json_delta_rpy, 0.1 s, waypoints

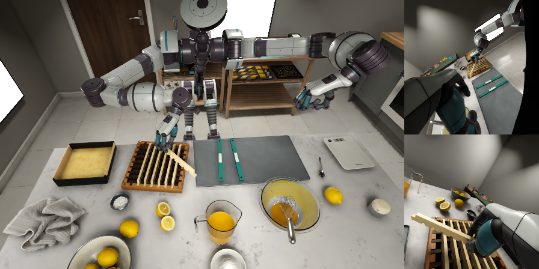R 667 -229 114, 25 -13 -96, 69 -68 27, 5, tips 21 45 153, 30 71 154, 6 70 154. L 759 354 367, -1 0 -100, 0 100 0, 24, tips 24 -27 133, 25 -90 135, 8 -54 93. Base. Camera 1414 -140 913, -71 8 -70, 10 99 0

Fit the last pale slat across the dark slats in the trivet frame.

{"right": {"position": {"x": -14.2, "y": -41.3, "z": -7.3}, "rotation": {"roll": 1.6, "pitch": 2.5, "yaw": -16.7}, "grip": 0.00, "thumb": {"thumb_x": 1.1, "thumb_y": 13.9, "thumb_z": -5.0}, "index": {"index_x": -0.3, "index_y": -8.8, "index_z": -3.0}, "middle": {"middle_x": 0.6, "middle_y": -4.9, "middle_z": -1.7}}, "left": {"position": {"x": -0.3, "y": 0.2, "z": 0.4}, "thumb": {"thumb_x": 0.0, "thumb_y": -0.1, "thumb_z": -0.1}, "index": {"index_x": 0.0, "index_y": 0.0, "index_z": -0.1}, "middle": {"middle_x": 0.0, "middle_y": 0.0, "middle_z": 0.1}}, "base": {"forward": 0.1, "left": 0.3, "turn_left": 0.0}}
